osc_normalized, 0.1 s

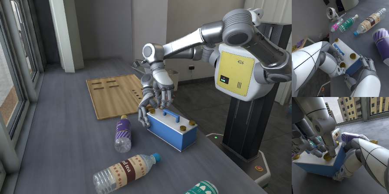R 673 61 40, -17 80 -57, 98 20 0, 86, tips 10 1 134, 26 107 137, 8 99 136, -11 46 60. L 648 56 119, 1 -1 -100, 1 -100 1, 25, tips 15 -30 134, 26 -71 136, 7 -71 136, -11 -43 71. Base. Camera 1076 702 521, -43 -79 -43, -88 48 0

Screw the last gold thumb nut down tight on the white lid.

[0.000, 0.000, 0.000, 0.000, 0.000, 0.000, -0.37, 0.000, 0.000, 0.000, 0.002, -0.006, -0.001, 0.000, 0.000, 0.000, 0.000, 0.000, 0.000, -0.003, 0.001, -0.014, 0.000, 0.000, 0.000, 0.52, 0.000, 0.000, 0.000, 0.000, 0.000, 0.000, 0.000, 0.000, 0.000, 0.000, 0.000, 0.000, 0.000, 0.000, 0.000]
